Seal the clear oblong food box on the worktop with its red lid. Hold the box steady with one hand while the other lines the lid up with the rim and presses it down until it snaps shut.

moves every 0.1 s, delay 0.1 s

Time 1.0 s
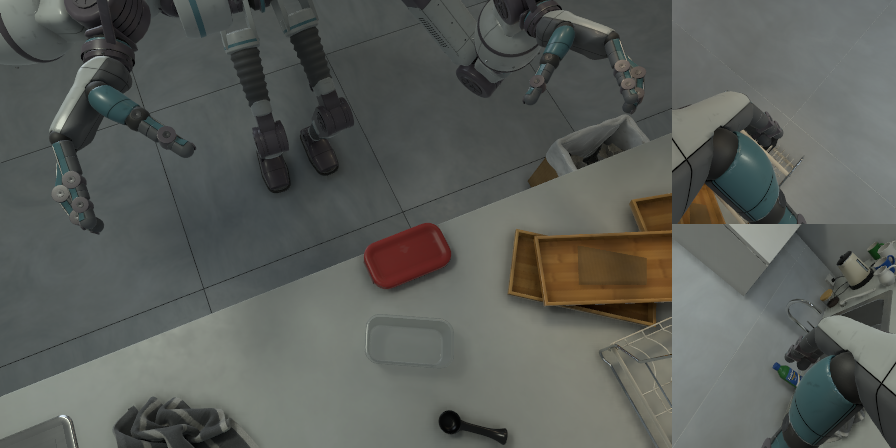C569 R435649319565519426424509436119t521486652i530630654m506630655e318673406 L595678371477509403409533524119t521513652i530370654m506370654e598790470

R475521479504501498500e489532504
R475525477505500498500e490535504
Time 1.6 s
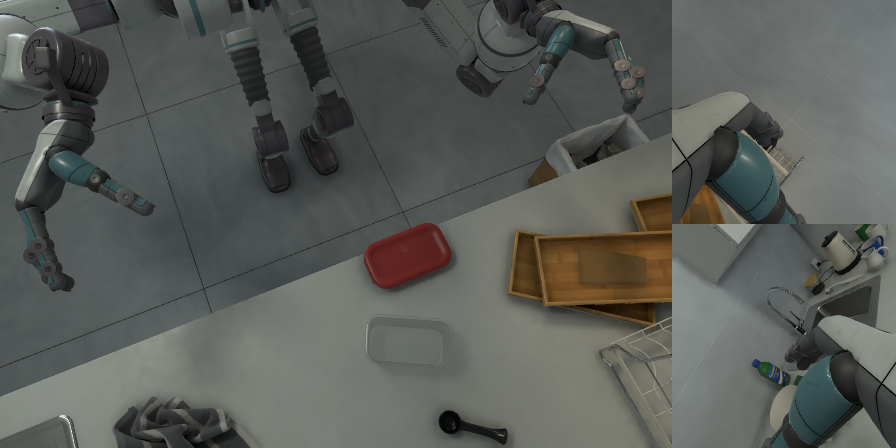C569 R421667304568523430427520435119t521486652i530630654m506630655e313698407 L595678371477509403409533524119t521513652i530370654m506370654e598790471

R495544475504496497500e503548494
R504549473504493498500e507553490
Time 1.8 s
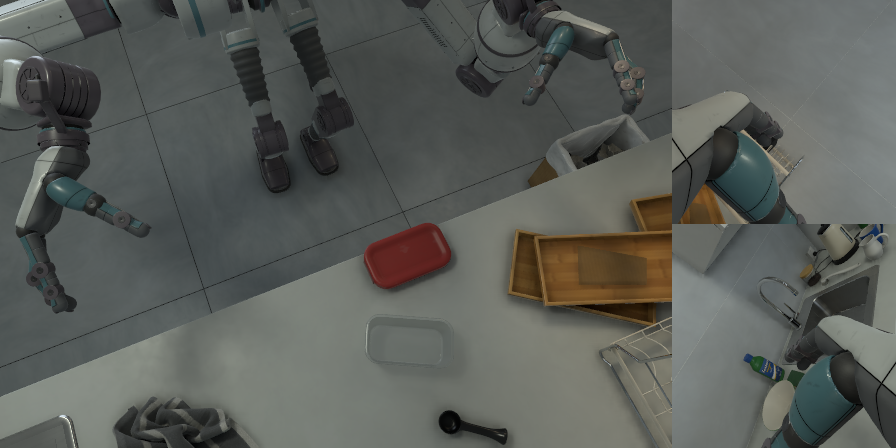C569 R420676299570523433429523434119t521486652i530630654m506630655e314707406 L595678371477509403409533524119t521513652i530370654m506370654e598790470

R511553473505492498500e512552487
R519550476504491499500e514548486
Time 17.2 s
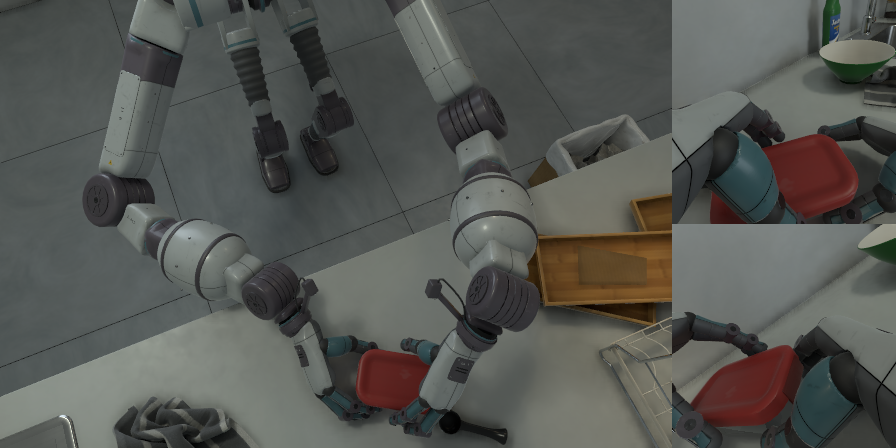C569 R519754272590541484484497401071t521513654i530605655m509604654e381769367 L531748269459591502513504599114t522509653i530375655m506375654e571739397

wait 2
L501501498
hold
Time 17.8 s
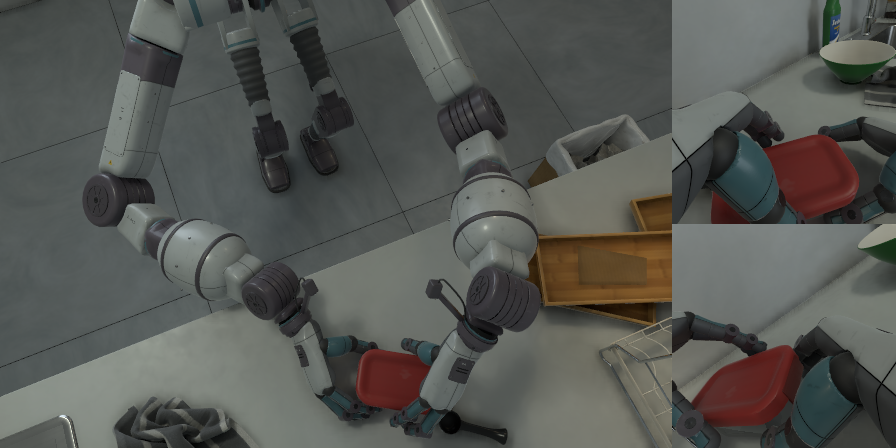C569 R519754272590541484484497401071t521513654i530605655m509604654e381769367 L531747269459591502513504599114t522509653i530375655m506375654e571739397

L500500499
L500498499
L501491499
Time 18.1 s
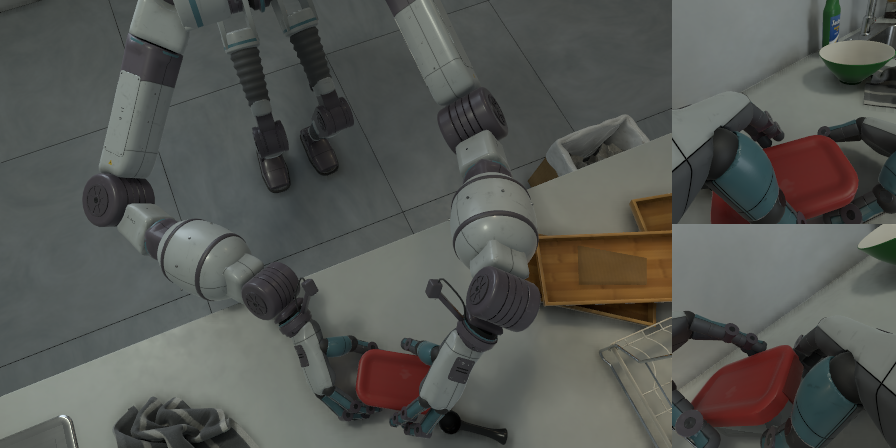C569 R519754272590541484484497401071t521513654i530605655m509604654e381769367 L531747269459591502513504599114t522509653i530375655m506375654e571739397

L501485498
L500482494499500500500
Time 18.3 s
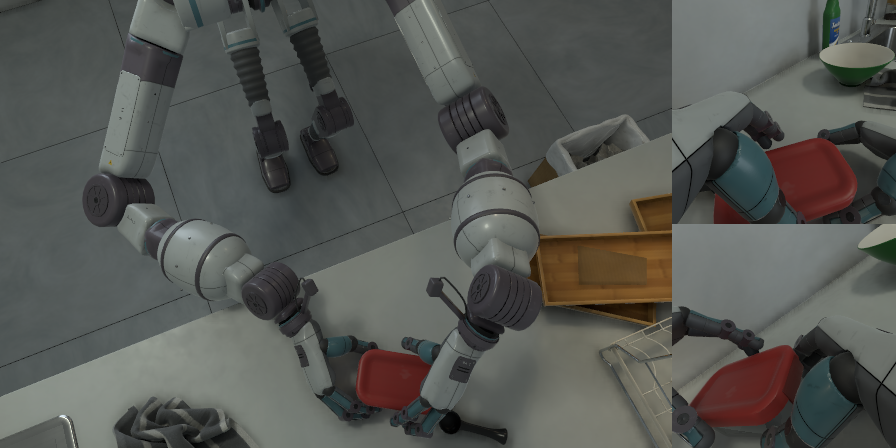C569 R519754272590541484484497401071t521513654i530605655m509604654e381769367 L531743269459591502513504599114t522509653i530375655m506375654e571737397

L498484488498500499500
L496490477496501498500
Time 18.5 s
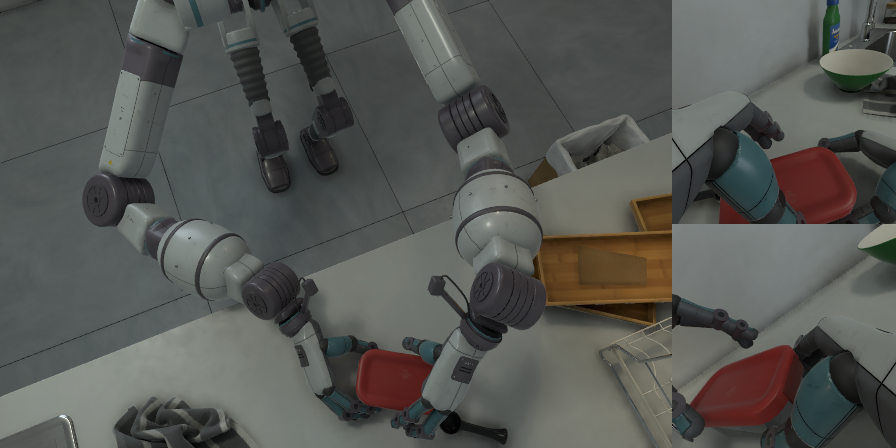C569 R519754272590541484484497401071t521513654i530605655m509604654e381769367 L531739266459591501513505599114t522509653i530375655m506375654e570734395

L495498468494502497500
L494504467493502496500
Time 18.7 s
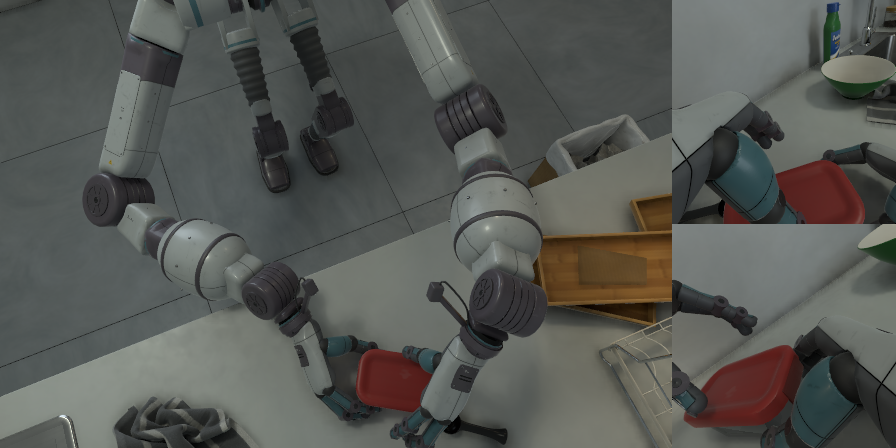C569 R519754272590541484484497401071t521513654i530605655m509604654e381769367 L530738260461592498515509598114t522509653i530375655m506375654e565729392

L496507472494501497500
L498511483496500498500
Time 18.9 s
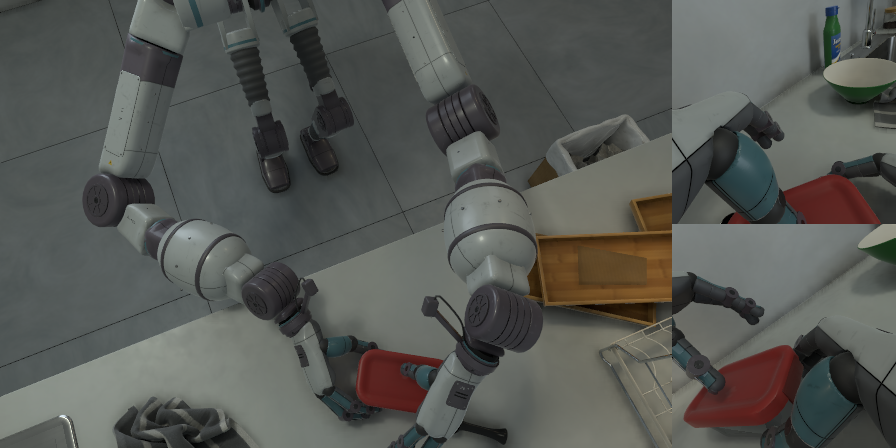C569 R519754272590541484484497401071t521513654i530605655m509604654e381769367 L529739254463593494517512598114t522509653i530375655m506375654e561725389

L500516492
L501520496
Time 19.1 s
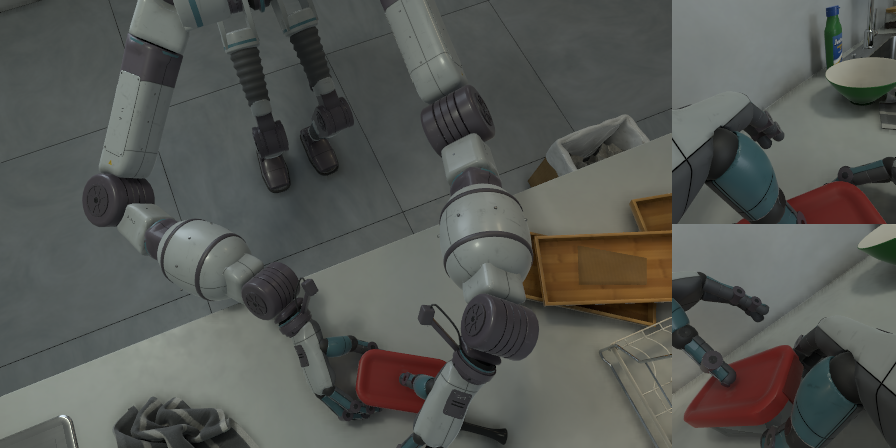C569 R519754272590541484484497401071t521512654i530605655m509604654e381769367 L529741253464593493517514598114t522510653i530375655m506375654e560726389

R502510500 L501522496
L500529496t498499500
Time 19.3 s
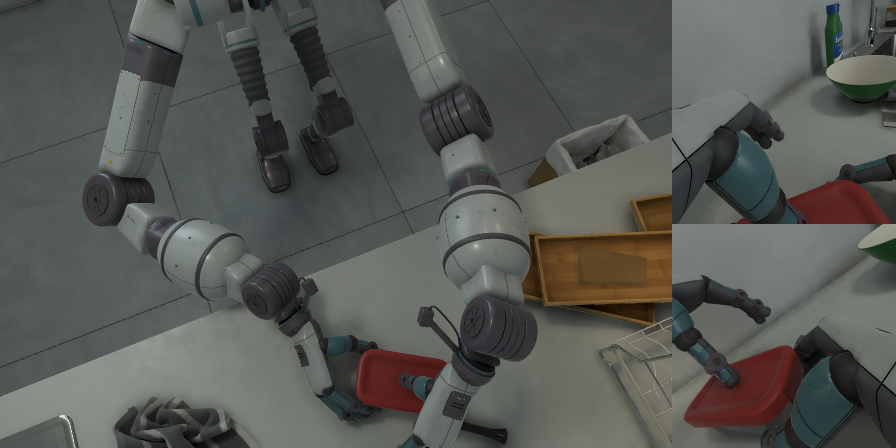C569 R519754272590541484484497401072t521513654i530605655m509605654e381769367 L529742252464593494517512598115t524510653i530375655m506375654e558725388

L499533495t497499500
L500534496t496498500
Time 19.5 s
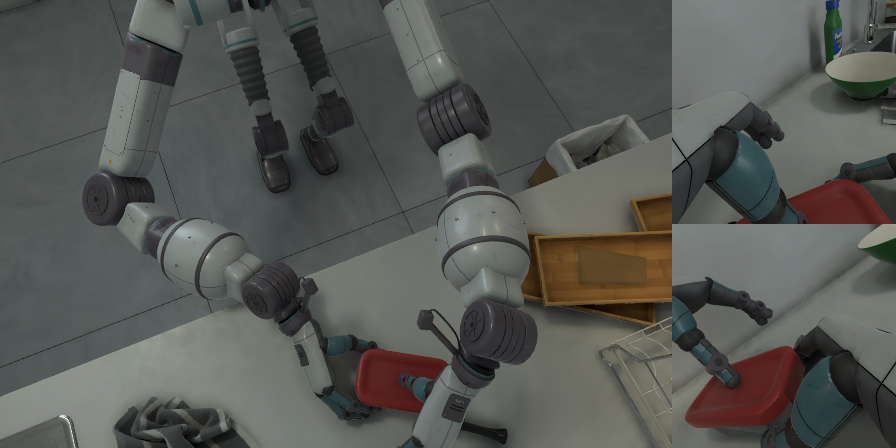C569 R519754272590541484484497401072t521513654i530605655m509605654e381769367 L529743252465594497518510598115t524510653i530375655m506375654e557722387

hold
L500533495t495499500
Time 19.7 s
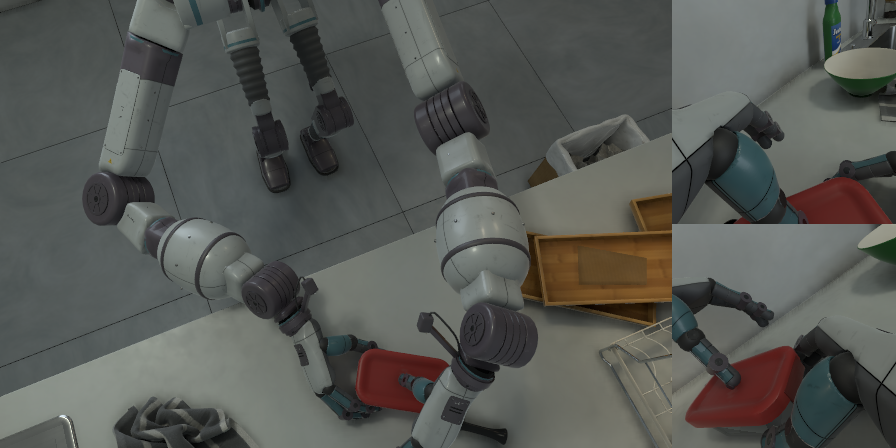C569 R519754272590541484484497401072t521513654i530605655m509605654e381769367 L529743253466594499518508598113t524509653i530375655m506375654e556721387

hold
Rt502505500i500494500m498496500 L500529495t494501499i500498500m500498500
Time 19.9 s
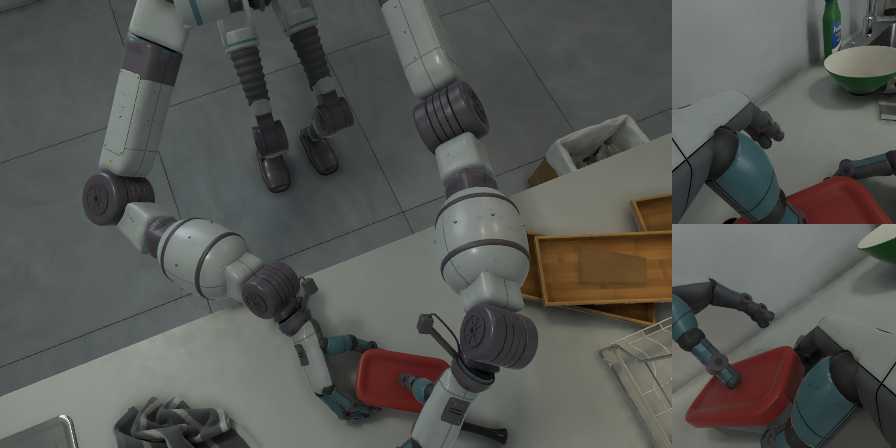C569 R519754272590541484484497401072t521513654i530605655m509605654e381769367 L529743253466594500518507598113t524509654i530375655m506375654e555720386

Rt501502500i500498500m499499500 L501515497t494505498i500495499m500495500
Rt500499500i500501500m500501500 L501499499t494506498m500495500
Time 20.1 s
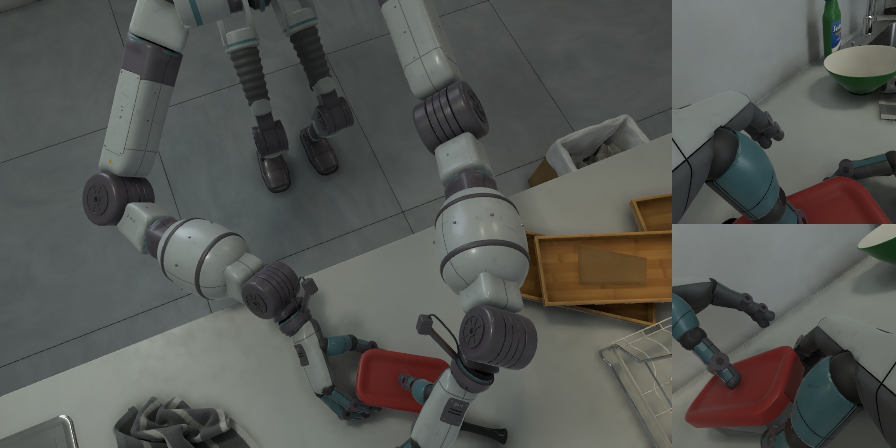C569 R519754272590541484484497401072t522512654i530605655m510605654e381769367 L529743253466594500518507598116t523509653i530372654m506373654e556721387

L502490500t494507497e519519510
Rt499500500i500501500m498502501 L503483501
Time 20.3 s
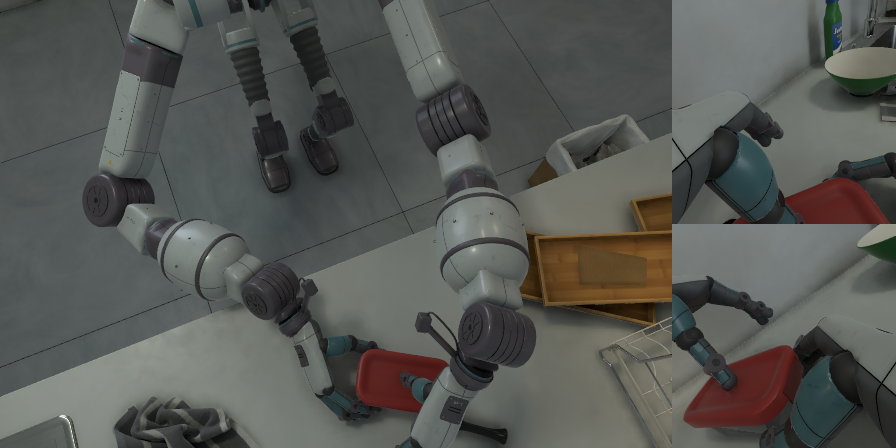C569 R519755272590541485484498401073t522511654i530606655m512604653e381769367 L529741253465594496517511598119t518514651i530371654m506370654e559724388

Rt499500500i500502500m498503501 L503478503t502500500
Rt499497500i500504500m498506501 L503475506t504498501
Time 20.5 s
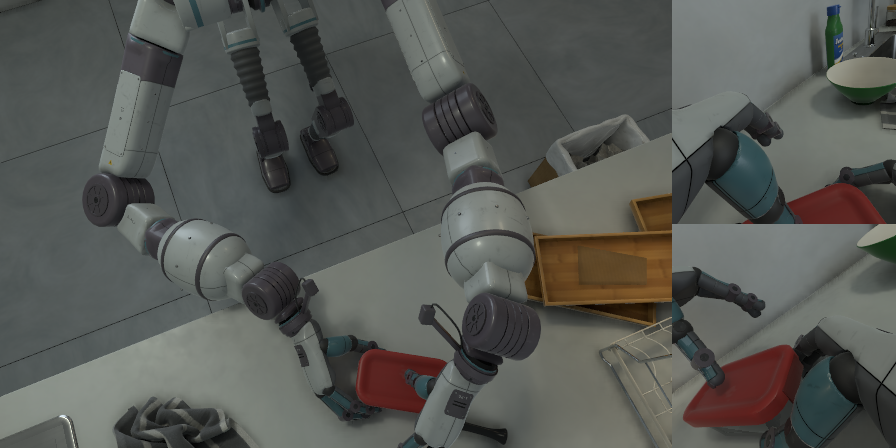C569 R519755272590542485484498401075t521511654i530607655m512606653e381769367 L529736254465593493517513598119t518515651i530372654m506370654e561723389

Rt500493500i500507500m498510501 L507472510
Rt500489500i500510500m495515502 L511472515t502499501
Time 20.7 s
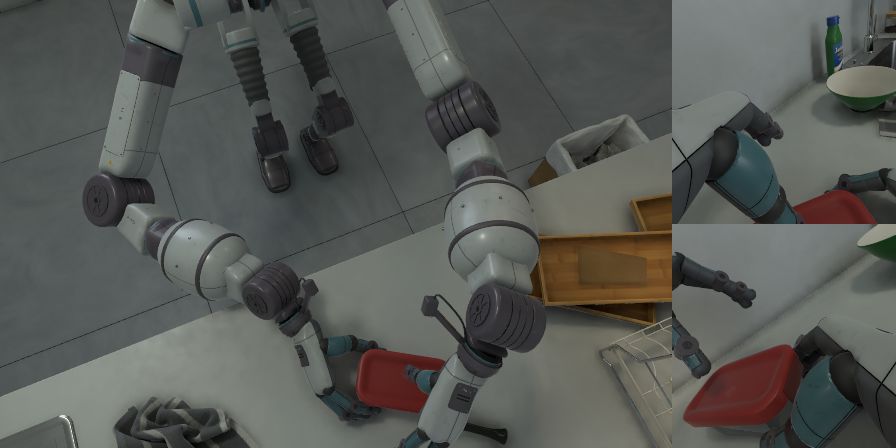C569 R519755272590541485484498401080t521508654i530610655m512606653e381769367 L530730256464593493516514598119t520514651i530372654m506370654e563722390

Rt500488499i500511499m494521501 L512473518
R499508498t500488500i500511500m493524500 L512477519
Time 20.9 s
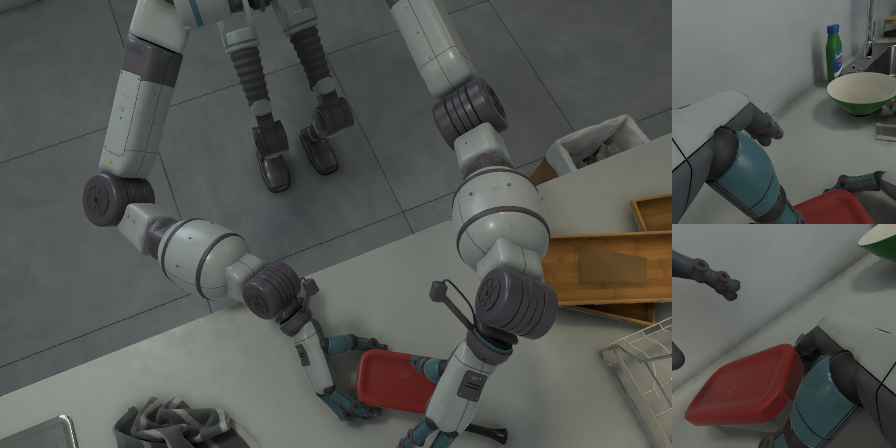C569 R519754272590541485485498401095t521500654i530617655m511614654e381768367 L533723260464593492516515598119t521513652i530372654m506370654e567722391

R492509499t500489499m491526498 L511483517
R483509500t501491498i500508499m489524497 L510488515
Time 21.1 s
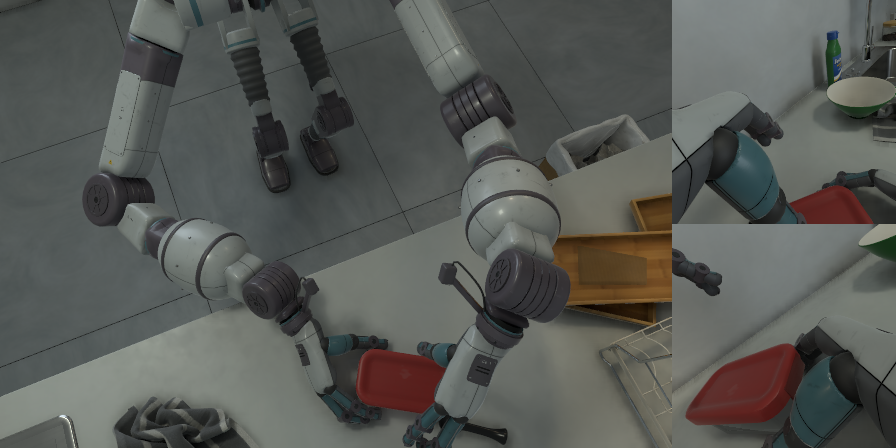C569 R518755273590541485485498401114t521492653i530625655m511628654e380768367 L535719264464593492516515598119t521514652i530372654m506370654e571723393

R473508501m488518497 L507492512
R466506502m489510498 L504494508
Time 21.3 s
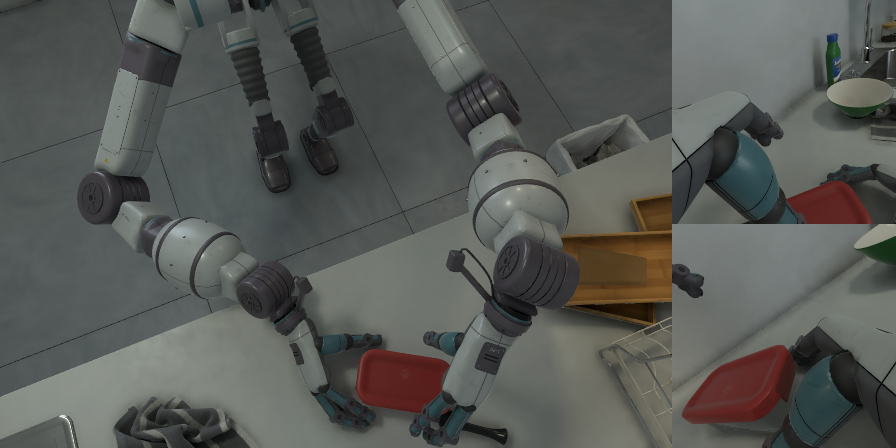C569 R515755273590541485485497401119t521489652i530628654m510639653e378768368 L537717266464593492516515598119t521514652i530372654m506370654e572723394

R462503504m488502499 L501497503
R461499505t500499500m488496500
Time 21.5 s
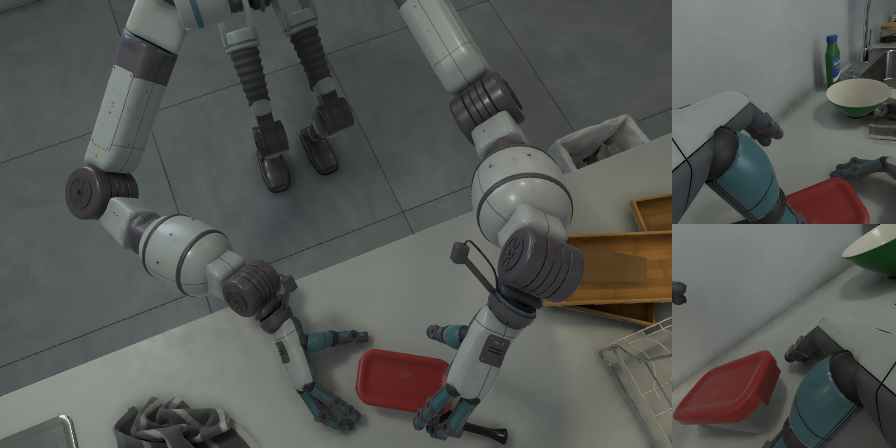C569 R506755274590541485485497401119t522487652i530630654m508646652e369765371 L537716268464593492516514598119t521514652i530372654m506370654e574723395

R466493504m489492501
R473488503m491490502 L500501499
